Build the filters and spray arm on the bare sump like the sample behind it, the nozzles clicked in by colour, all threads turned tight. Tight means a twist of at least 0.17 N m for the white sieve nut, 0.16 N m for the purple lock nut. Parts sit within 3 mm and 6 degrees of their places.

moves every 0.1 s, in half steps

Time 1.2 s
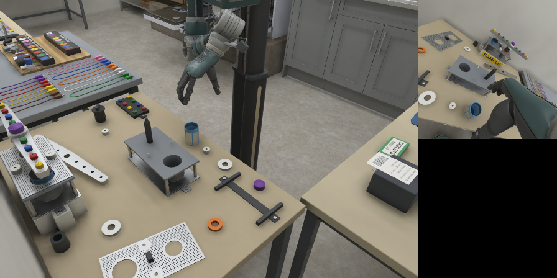C537 R492617461500600500412500452096t515488623i521606624m504606625r487607622l472604602e487609541

hold
hold
Re501508494
hold
Re499510493
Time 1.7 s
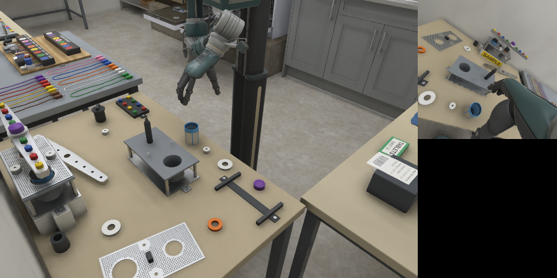C537 R492617461500600500412500452096t515488623i521606624m504606625r487607622l472604602e487610540

R503498500
hold
hold
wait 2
Ri501500500r500494501l500499500
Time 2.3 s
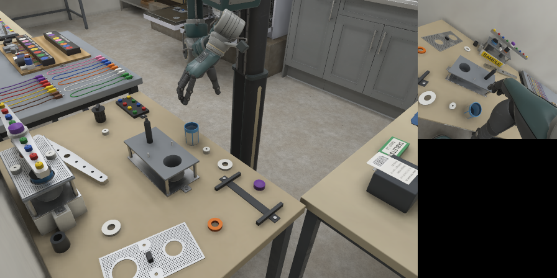C537 R492617461500600500412500452096t515488623i521606624m504606625r487607622l472604602e487611540

Ri502500500m501500500r500467498l502482507
Rm502500500r502438474l505451500
Rm502500500r502444453l507437475
Ri501500500r503468451l505454452
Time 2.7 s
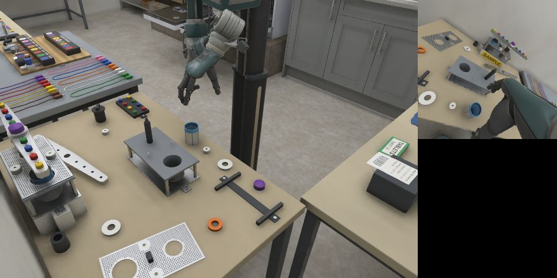C537 R492617461500600500412500452096t515488623i523606624m506606625r490543588l477545593e487611540

Rr502492471l503482460
Rr500499490l500500479
Rl501500496
Rr500501496l501501497 B500501502
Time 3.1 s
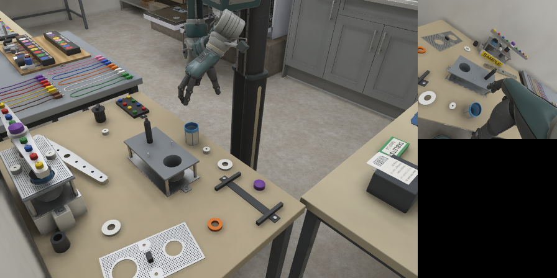C537 R492617461500600500412500452096t515488623i524605624m506606625r490540570l479538562e487611540

Rr500500498 B498506511
Rr500500498 B496514524
Rr500500498 B494522538
B492529550
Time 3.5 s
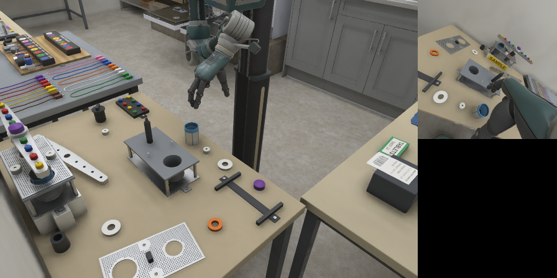C537 R502617455500600500416500445096t515488623i524605624m506606625r490540567l479539560e490611534

Rr500500499 B490534560
B488539568
B486542574
B485544578
